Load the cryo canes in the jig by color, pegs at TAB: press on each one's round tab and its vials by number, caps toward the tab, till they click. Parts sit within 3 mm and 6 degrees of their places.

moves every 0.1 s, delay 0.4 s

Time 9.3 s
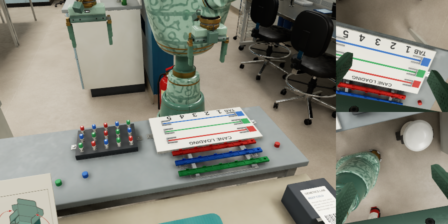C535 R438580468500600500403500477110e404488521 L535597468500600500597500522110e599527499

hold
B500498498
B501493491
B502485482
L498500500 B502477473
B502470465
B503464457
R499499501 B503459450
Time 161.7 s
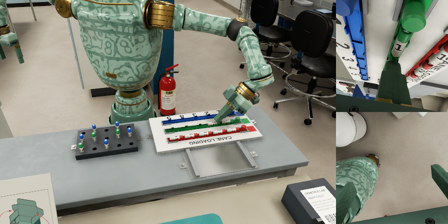C535 R319625538500600500408500540110e323531598 L545643442436576486520499402000e574584519

L490474498495508491524
L482481496494511488500e500497498
L473490494493512487500
L465496492492512486500
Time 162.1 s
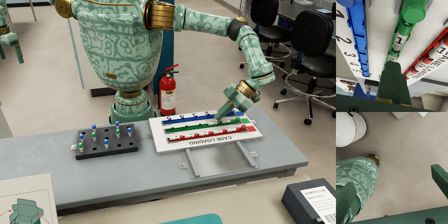C535 R319625538500600500408500540110e323531598 L545638442437576486519499402000e574582521

L459498491492511486500
L457499491493511487500
L456499491493512487500
L456500491492512487500
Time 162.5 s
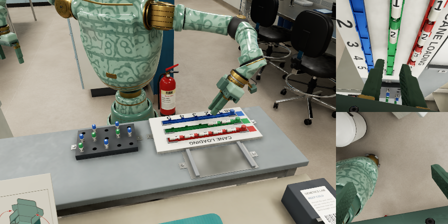C535 R319625538500600500408500540110e323531598 L536631440449585488502487401024e574580518

L456499491492512487500
L456499491493511487500
L457499491493511486500
L457500491492512486500
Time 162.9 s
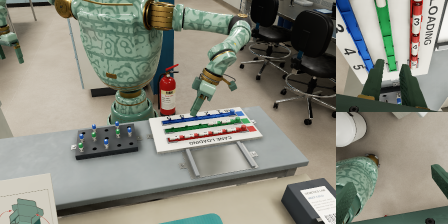C535 R319625538500600500408500540110e323531598 L517631436465592485482478404024e572576506

L456499491492512487500
L456499491493511487500e464486450
L456499491493512486500
L456499491492512486500
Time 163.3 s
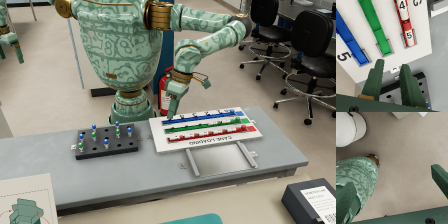C535 R319625538500600500408500540110e323531598 L499631433481596479462473412024e564572487

L456501492492512487500
L457500492492511487500
L456501491492511487500
L456502491493512487500
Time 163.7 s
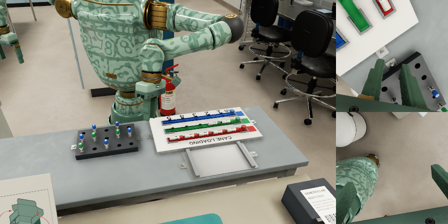C535 R319625538500600500408500540110e323530598 L480631429496596471442474423024e547567467

L456504492493512487500e439493479
L458504493492512486500
L459504493492512486500
L466504494492512487500
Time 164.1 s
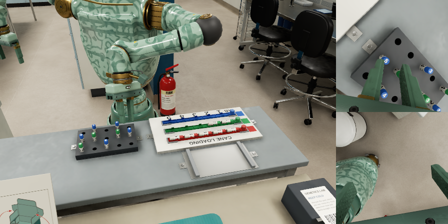C535 R319625538500600500408500540110e323530598 L461632425509591460425479437024e523563453

L474504495493511487500
L484503497494510489500
L491502499496507493500
L497501500497504496500
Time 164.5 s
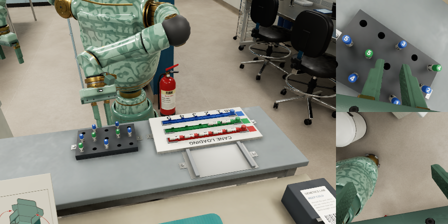C535 R319625538500600500408500540110e324531598 L444634422519583448413490453024e499562448

hold
hold
L500504502
L500510502
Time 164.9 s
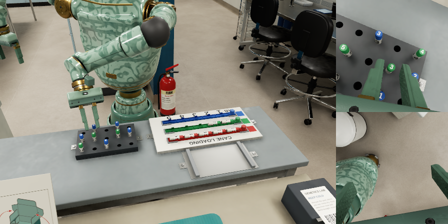C535 R319625538500600500408500540110e323531598 L437635421523576439407499464024e490563449

L500514501
L500514501
L500512501
L501508501
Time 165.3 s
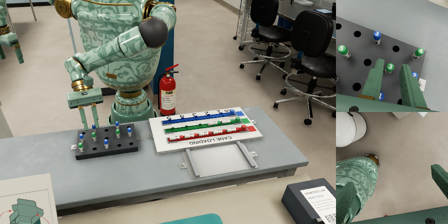C535 R319625538500600500408500540110e323531598 L437636421523575438406500465024e490564448

L501503500
hold
hold
L500500501501501500476
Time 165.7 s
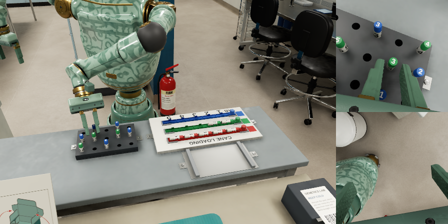C535 R319625538500600500408500540110e323531598 L437642421523575438406500465024e489568448

hold
L500499500500500500500
hold
L500498500
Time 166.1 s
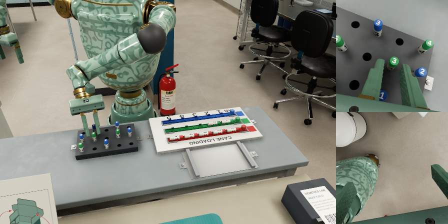C535 R319625538500600500408500540110e323531598 L437642421523576439406500465016e489568448

L501493500
L501486501
L501475500501498502500
L501468500503496505500
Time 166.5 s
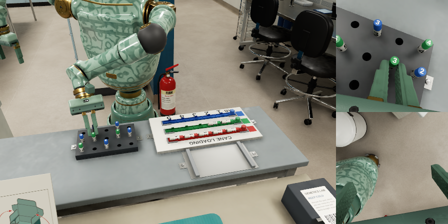C535 R319625538500600500408500540110e323531598 L437642421523576439406500465011e489568448

L506472501505492509500
L513482502507489512500
L522492504508488514500
L530496505508488515500
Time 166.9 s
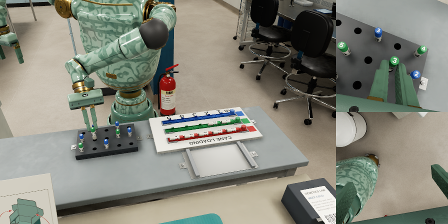C535 R319625538500600500408500540110e323531598 L438633421522577441407497463011e492562449

L537499507507488514500
L540500508508488514500
L542500509508487514500
L543500509508487514500
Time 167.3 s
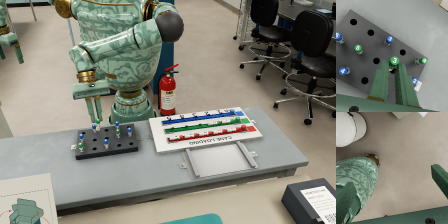C535 R319625538500600500408500540110e323531598 L446628423514587453417485447011e508559450

L543499509508488514500
L543500508508488514500
L542500508508488514500
L542500509508488514500
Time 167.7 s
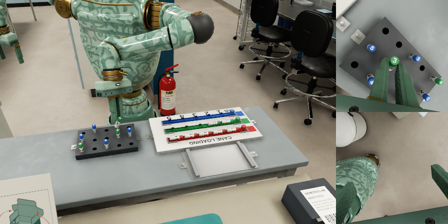C535 R319625538500600500408500540110e323531598 L463628426503593464432476431011e532563457

L542500509508488514500
L542500509508488513500
L542500509508488513500
L543500509508488514500
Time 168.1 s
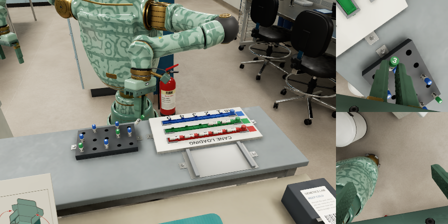C535 R319625538500600500408500540110e323531598 L481628429488596475451472418011e554568473

L542502509508488514500
L542505509508488514500
Re500499500 L542509509508488514500e512512539
L542512509508488514500
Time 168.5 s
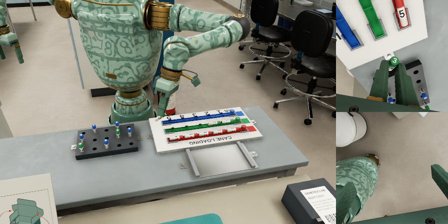C535 R319625538500600500408500540110e323531598 L499628433473595482471475408011e567573492

L541515509508487514500
L539516509508487514500
L532515507507488514500
L525514506507489513500
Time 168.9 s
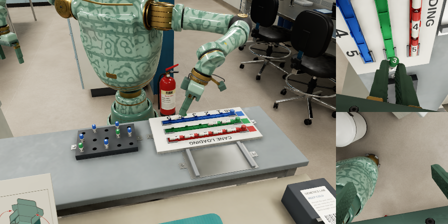C535 R319625538500600500408500540110e323530598 L517631436456589487493482402011e573578509

L516510504506491511500e500506507
L509507502505493508500e499507503
L503503501503496504500e500503502
hold
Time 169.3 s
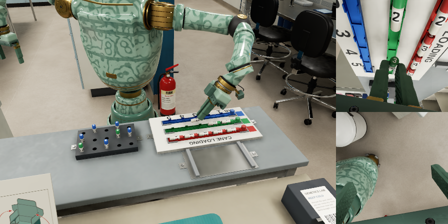C535 R319625538500600500408500540110e323530598 L530638439441580487513494401011e574580516

hold
hold
L500503500
L500507500499500500500
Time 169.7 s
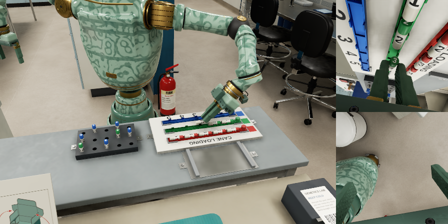C535 R319625538500600500408500540110e323531598 L533640440436575487520500402011e574582517

L500508499
L500506500
L498504500
L497503500
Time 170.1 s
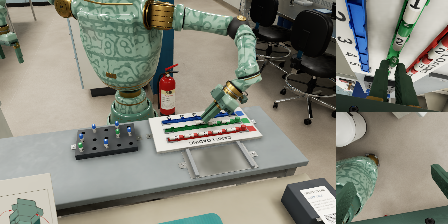C535 R319625538500600500408500540110e323530598 L533641440436575487520499402011e574582517

L498503499
L499503500
hold
L500501500500500500512
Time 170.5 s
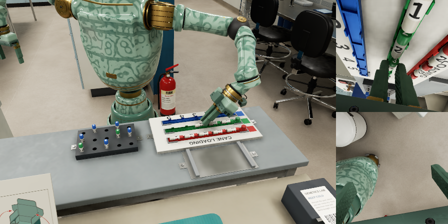C535 R319625538500600500408500540110e323530598 L532643439436575486520499402011e574582517

L500501500
hold
hold
L500499501
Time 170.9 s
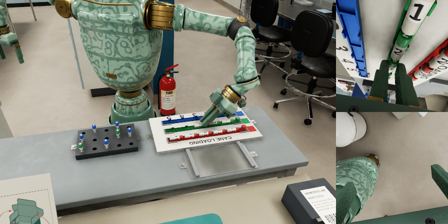C535 R319625538500600500408500540110e323530598 L532644439435575486520499402022e573582516

L501495501
L501492500
L501493500
L500496500
L500498500
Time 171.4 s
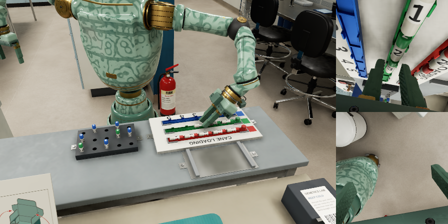C535 R319625538500600500408500540110e323530598 L532644439435575486520499402023e574582516

hold
L500500500500500500477
hold
hold
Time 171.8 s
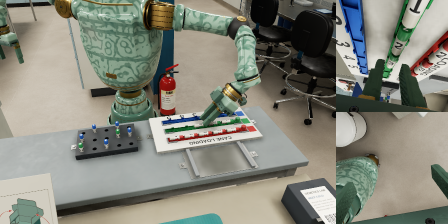C535 R319625538500600500408500540110e323530598 L532642439436575486520499402023e574582517

hold
hold
L500503501
L499506501
